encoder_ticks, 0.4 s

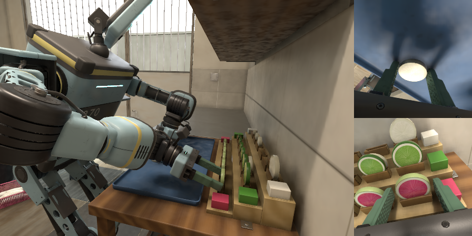R joints 112 41 -111 116 -2 -74 -73, 613 -175 53, 94 0 -34, -1 -100 -1, 68. L joints 100 16 -80 103 90 -89 -60, 384 -22 19, -28 -18 -94, 57 -82 -1, 48. Torso joints 373. Base. Camera 619 -645 310, -25 94 -21, 96 27 3
3325,2513,783,3370,2027,1206,1219,68,3187,2233,1139,3218,3075,1033,1361,48,373,0,0,2048

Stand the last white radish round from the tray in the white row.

3324,2514,783,3369,2027,1207,1219,73,3197,2229,1144,3222,3078,1025,1364,44,373,0,0,2048
